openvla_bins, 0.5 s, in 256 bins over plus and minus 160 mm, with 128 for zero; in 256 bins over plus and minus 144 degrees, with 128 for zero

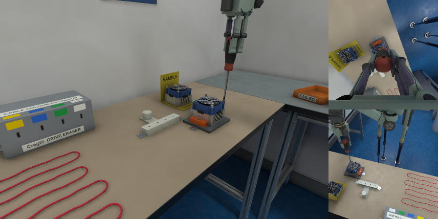R 216 -202 615, -1 92 40, 31 38 -87, 33. Base. Camera 1128, 1 -92 -40

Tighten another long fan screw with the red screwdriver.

128 122 126 128 103 117 50 128 128 128
